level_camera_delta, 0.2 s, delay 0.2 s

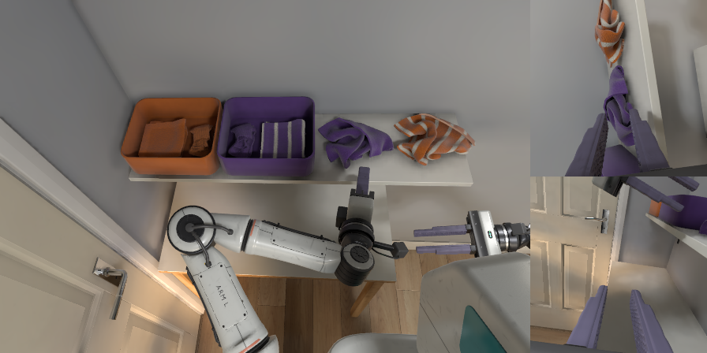R 317 893 324, -97 24 7, 7 0 100, 32. L 170 752 433, 24 35 91, -2 94 -35, 31. Base. Camera 1923, -7 86 51, 100 8 0

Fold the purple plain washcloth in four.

R500500500 L498500502497496493504 B500500500
